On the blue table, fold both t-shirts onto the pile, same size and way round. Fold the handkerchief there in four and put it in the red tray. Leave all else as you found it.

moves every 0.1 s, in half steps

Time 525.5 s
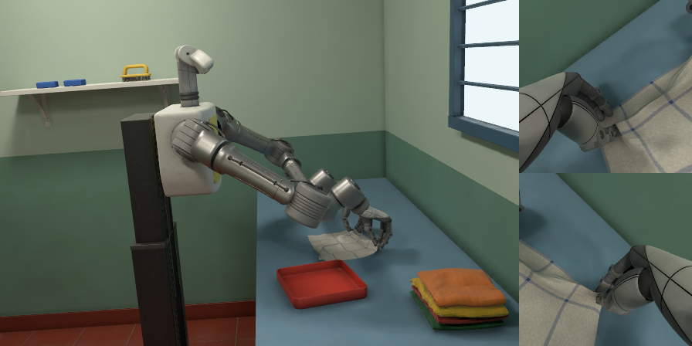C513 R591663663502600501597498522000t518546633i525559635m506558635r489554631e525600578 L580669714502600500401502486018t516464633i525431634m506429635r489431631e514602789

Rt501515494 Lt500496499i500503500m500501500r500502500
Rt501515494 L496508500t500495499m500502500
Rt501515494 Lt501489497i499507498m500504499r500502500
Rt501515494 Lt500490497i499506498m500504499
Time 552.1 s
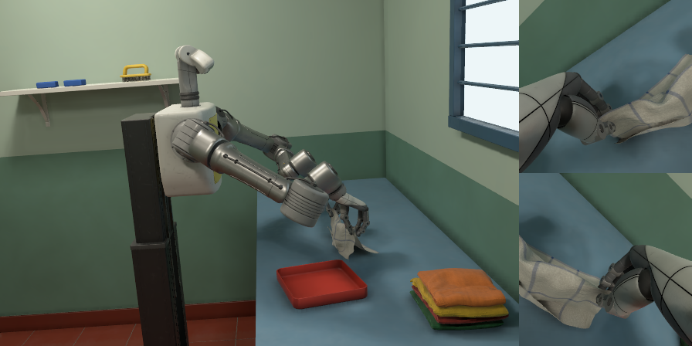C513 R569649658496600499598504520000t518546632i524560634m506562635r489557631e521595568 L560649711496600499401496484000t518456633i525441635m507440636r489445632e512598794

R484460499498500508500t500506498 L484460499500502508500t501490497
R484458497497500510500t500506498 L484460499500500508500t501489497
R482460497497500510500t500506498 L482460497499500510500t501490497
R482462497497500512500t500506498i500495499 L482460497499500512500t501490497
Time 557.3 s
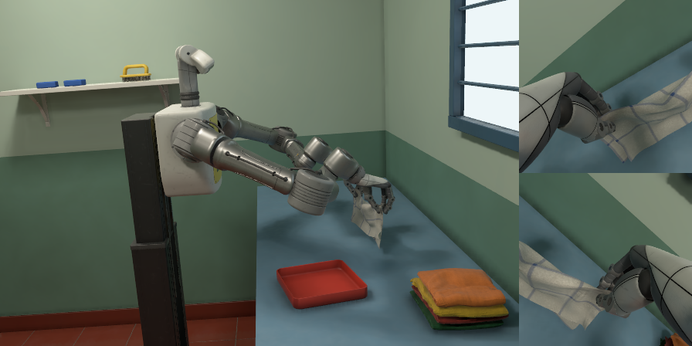C513 R594633660518598503596481519000t518546633i525559635m506562635r489556631e526589570 L585633714518598503403519485000t518455634i525440636m506440636r489447632e519589793

R534500504503500486500t500508497 L534502506501500486500t501489496
R534500504503500486500t500508497 L534500506501500488500t501489496
R532502504503500486500t500508497 L532500504503500488500t501489496
R528504506503500486500t500508497 L528504506503500486500t501489496
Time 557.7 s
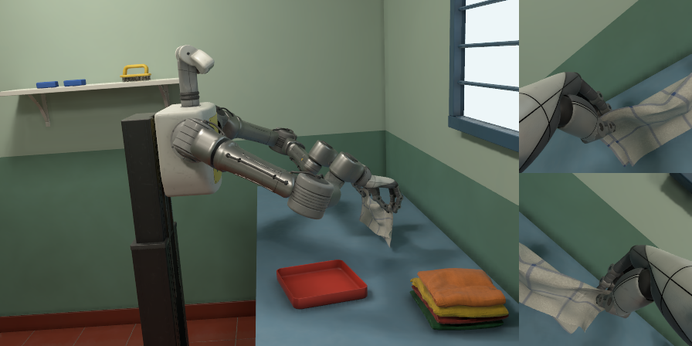C513 R602633661528596505594472519000t518546633i525559635m506562635r489556631e526592573 L592633715527596505405527485000t518455634i525440636m506440636r489447632e519590792

R522512503503500488500t500508497 L524512503501500486500t501489496
R514520501503500488500t500508497e495520510 L514520503501500488500t501489496e498514496
R496524500t500508497 L494524500t501489496
R482520497t500508497 L480520497t501489496
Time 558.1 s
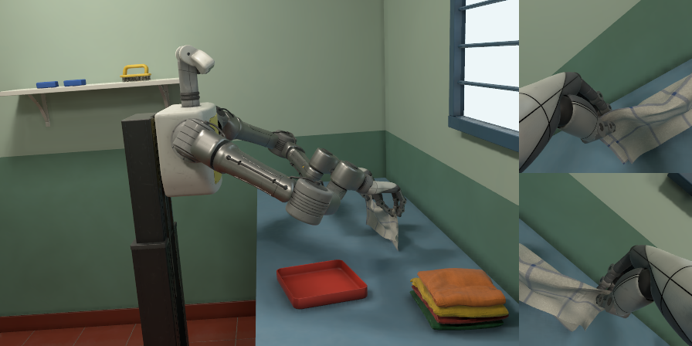C513 R604638662533594506592466518000t518546633i525559635m506562635r489556631e525596574 L594638716533594505407533485000t518455634i525440636m506440636r489447632e518593791

R482510497t500508497 L484510497500500498500t501489496
Rt500508497 Lt501489496
Rt500508497 Lt501489496
Rt500508497 Lt501489496
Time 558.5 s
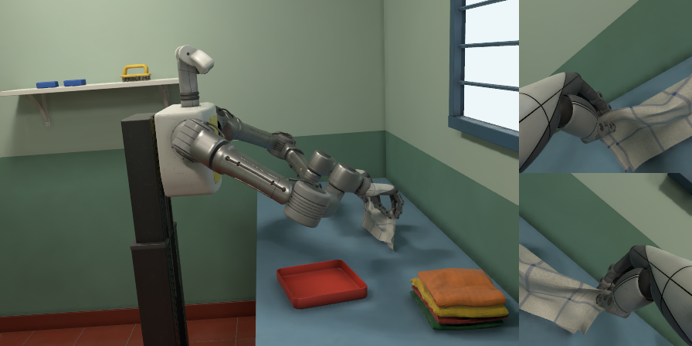C513 R603639661534594507592466518000t518546633i525559635m506562635r489556631e524597573 L593639716534594505407534485000t518455634i525440636m506440636r489447632e517595791

R498500500t500508497 Lt501489496
Rt500508497 Lt501489496
Rt500508497 Lt501489496
Rt500508497 Lt501489496
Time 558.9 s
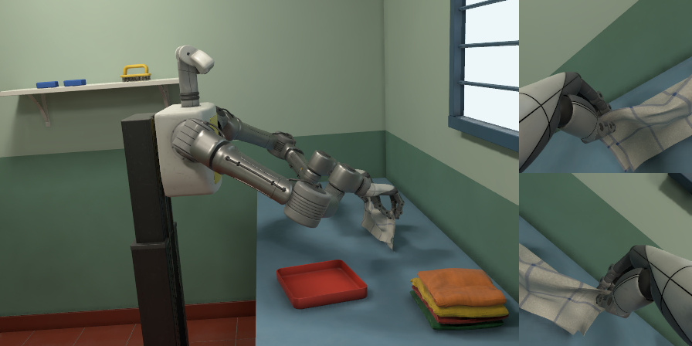C513 R603639661534594507592466518000t518546633i525559635m506562635r489556631e524598573 L593639716534594505407534485000t518455634i525440636m506440636r489447632e517595791

R498500500t500508497 Lt501489496
Rt500508497 Lt501489496
Rt500508497 Lt501489496
Rt500508497 Lt501489496
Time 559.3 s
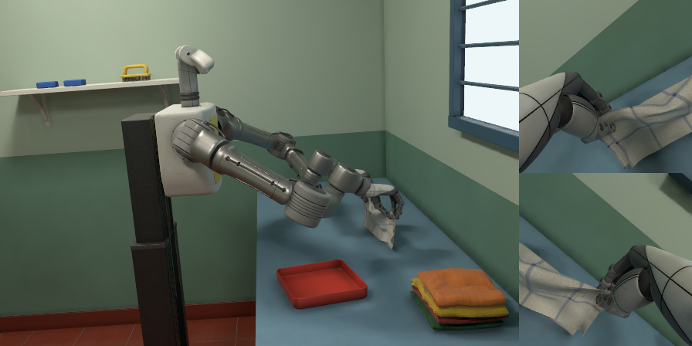C513 R603639662533594507592466518000t518546633i525559635m506562635r489556631e523598573 L593639716534594505407534485000t518455634i525440636m506440636r489447632e517595791

R490502497t500508497 L490502497t501489496
R478510497t500508497 L476512495t501489496
R468516494t500508497 L466520492t501489496
R466520494t500508497 L466524494t501489496
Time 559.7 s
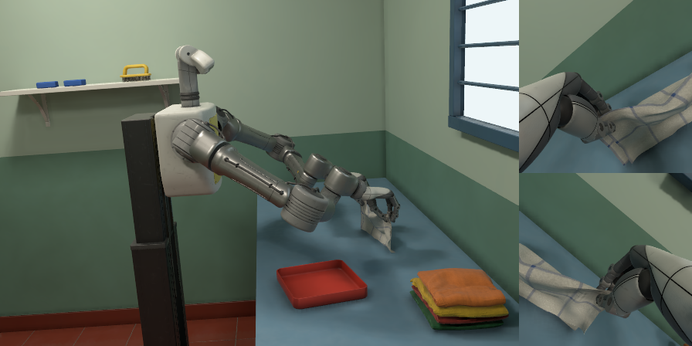C513 R598642661534594507592466518000t518546633i525559635m506562635r489556631e521600572 L589642715534594505407534485000t518455634i525440636m506440636r489447632e516597791

R468524494t500508497 L468522496t501489496
R470526494t500508497 L468524496t501489496e492514498
R470524494500502500500t500508497 L470524494t501489496
R468524494t500508497e486514495 L470526494t501489496
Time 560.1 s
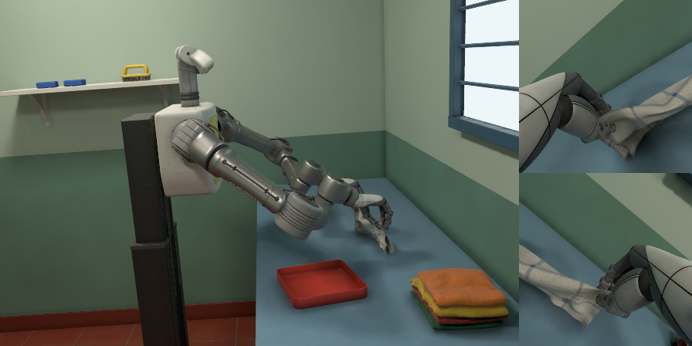C513 R592647660534594506592466517000t518546633i525559635m506562635r489556631e517604570 L583647714534594505407534485000t518455634i525440636m506440636r489447632e513601791

R468524496t500508497 L468524494t501489496
R468524494t500508497 L468524494t501489496
R468524494t500508497 L468524494t501489496
R468524494t500508497 L468522494t501489496
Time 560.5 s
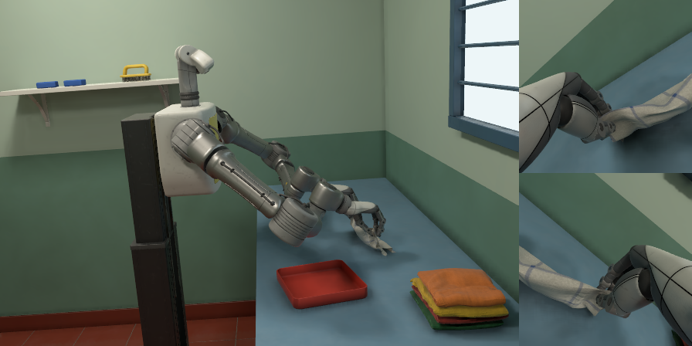C513 R586653658534594506592466517000t518546633i525559635m506562635r489556631e514608568 L576653712534594505407534485000t518455634i525440636m506440636r489447632e510605791

R468522496t500508497 L468522496t501489496
R468522496t500508497 L468524496t501489496e492514498
R468522494t500508497 L468522494t501489496
R468522494t500508497e484510493 L466520494t501489496
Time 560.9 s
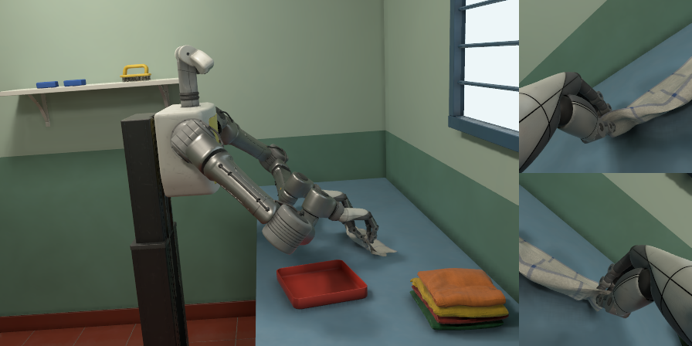C513 R579658657534594506592466517000t518546633i525559635m506562635r489556631e509612566 L570658711534594505407534485000t518455634i525440636m506440636r489447632e508609791

R466520494t500508497 L464520494t501489496
R464518496t500508497 L466518494t501489496
R464518496t500508497 L466518494t501489496
R464518494t500508497 L464518494t501489496
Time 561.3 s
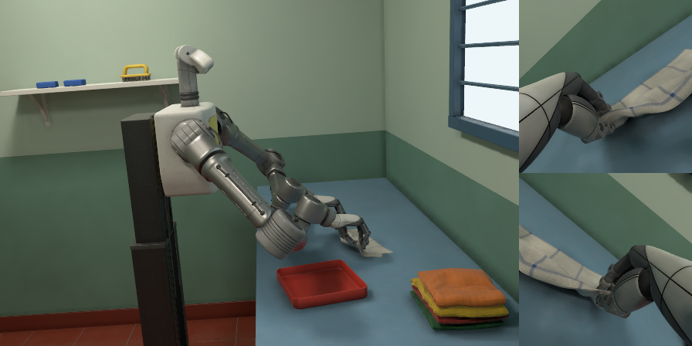C513 R572662656534594506592466517000t518546633i525559635m506562635r489556631e505615565 L563662710534594505407534485000t518455634i525440636m506440636r489447632e504613790

R464516494t500508497 L464516494t501489496e490516495
R462512494t500508497 L462514496t501489496e492512496
R464510496t500508497 L464508494t501489496
R468508496t500508497e488502491 L466506494t501489496
